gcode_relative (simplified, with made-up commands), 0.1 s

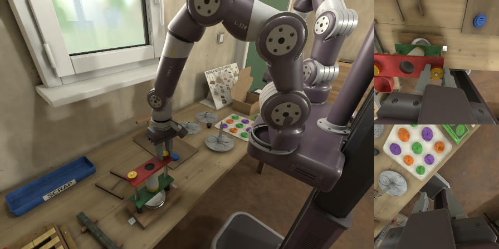R 248 -327 273, 0 0 -100, -60 -80 0, 42. L 359 334 217, 0 0 -100, -13 -99 0, 29. Base. Camera -40 661 666, 56 -63 -53, -74 -67 1

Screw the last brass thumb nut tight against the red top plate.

T2 G91 G1 X0.1 Y0.1 Z0.0 A-0.4 B0.3 C-12.9 S0.5
